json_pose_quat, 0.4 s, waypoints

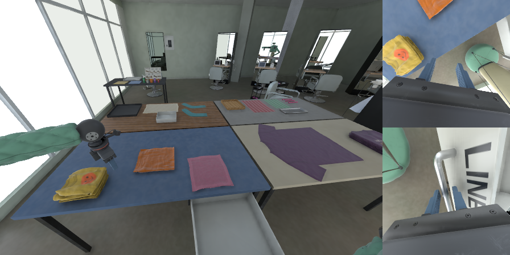R 187 -264 692, 57 0 -82, 82 0 57, 30. L 608 318 1112, 9 -1 -100, -71 -70 -6, 50. Base. Head -7 33. Camera 147 -10 1595, 83 -10 -55, -12 -99 0
{"right": {"position": [0.187, -0.264, 0.692], "rotation": [0.210, 0.675, 0.676, 0.209], "gripper": 0.030}, "left": {"position": [0.608, 0.318, 1.112], "rotation": [0.014, -0.921, 0.388, -0.041], "gripper": 0.050}, "base": [0.000, 0.000, 0.000], "head": [-0.122, 0.575]}

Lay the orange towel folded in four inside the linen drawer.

{"right": {"position": [0.162, -0.263, 0.728], "rotation": [0.210, 0.675, 0.675, 0.214]}, "left": {"rotation": [0.014, -0.921, 0.388, -0.042]}}
